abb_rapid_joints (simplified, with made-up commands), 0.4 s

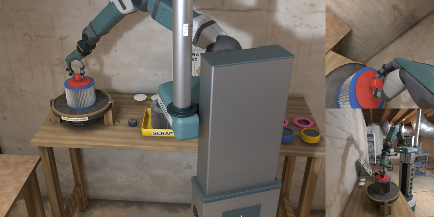R joints -37 61 68 13 -11, 639 443 242, 8 -8 -99, 70 71 0, 26, tips 9 26 123, 24 64 125, 7 70 124. Torso joints 806. Camera -1011 472 968, 85 -21 -49, -25 -97 -2
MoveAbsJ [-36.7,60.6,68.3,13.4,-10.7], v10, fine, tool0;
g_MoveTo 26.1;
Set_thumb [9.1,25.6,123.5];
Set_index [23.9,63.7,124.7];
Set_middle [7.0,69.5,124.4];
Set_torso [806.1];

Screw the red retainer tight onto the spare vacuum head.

MoveAbsJ [-35.0,59.6,71.6,10.1,18.9], v40, fine, tool0;
g_MoveTo 0.0;
Set_thumb [21.1,51.7,114.4];
Set_index [22.1,53.8,121.3];
Set_middle [5.4,54.5,119.7];
